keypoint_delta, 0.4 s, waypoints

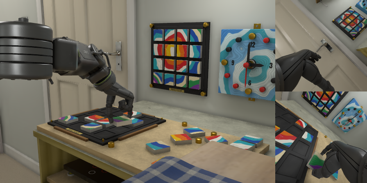R -52 256 831, 1 100 -1, 85 0 52, 30, tips 12 9 105, 12 66 105, 5 37 53, -9 35 48, -18 35 43. L -385 213 1407, 59 71 38, -60 71 -38, 81, tips 13 10 103, 18 -89 104, 3 -90 105, -11 -90 102, -24 -88 86. Base. Camera 344, 0 21 98, 100 1 0

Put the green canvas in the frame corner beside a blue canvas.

R449524525517500503479500501t500512499i501487498m500500500r501499501l501499500 L500500500 B500500500
